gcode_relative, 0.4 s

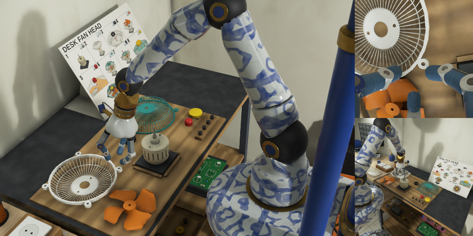R 516 71 104, 17 18 -97, -68 -68 -25, 34, tips 0 -25 147, 22 12 147, -21 12 146. Base. Camera -107 801 960, 39 -69 -61, -88 -47 -4

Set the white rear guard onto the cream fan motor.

G91 G1 X0.7 Y0.9 Z-12.9 A0.0 B0.3 C0.0 S33.9
